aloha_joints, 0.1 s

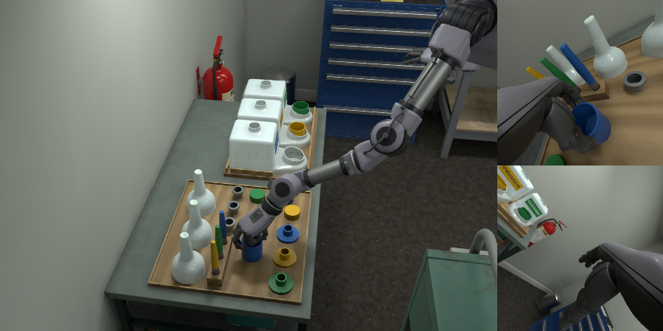R joints -47 32 135 137 30 -135, 309 -300 235, 56 -32 -77, 83 26 49, 96, tips 15 -12 123, 26 105 124, 5 106 125, -16 106 122, -40 102 103. L joints 4 40 44 14 -31 53, 345 735 78, 0 0 -100, -50 -87 0, 63, tips 15 -5 125, 24 -82 125, 5 -83 125, -11 -40 66, -27 -37 59. Torso joints 695. Base. Camera -320 1539 1234, 49 -59 -63, -78 -63 -1
[0.063, 0.695, 0.776, 0.239, -0.537, 0.925, 0.65, 0.015, -0.005, 0.125, 0.024, -0.082, 0.125, 0.005, -0.083, 0.125, -0.011, -0.040, 0.066, -0.027, -0.037, 0.059, -0.828, 0.566, 2.360, 2.395, 0.527, -2.358, 1.00, 0.015, -0.012, 0.123, 0.026, 0.105, 0.124, 0.005, 0.106, 0.125, -0.016, 0.106, 0.122, -0.040, 0.102, 0.103, 0.695, 0.000, 0.000, 0.000]

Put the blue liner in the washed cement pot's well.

[0.063, 0.695, 0.776, 0.239, -0.537, 0.925, 0.49, 0.015, -0.013, 0.125, 0.024, -0.080, 0.125, 0.005, -0.079, 0.125, -0.011, -0.040, 0.064, -0.027, -0.037, 0.059, -0.828, 0.567, 2.360, 2.395, 0.527, -2.358, 1.00, 0.015, -0.012, 0.123, 0.026, 0.105, 0.124, 0.005, 0.106, 0.125, -0.016, 0.106, 0.122, -0.040, 0.102, 0.103, 0.695, 0.000, 0.000, 0.000]
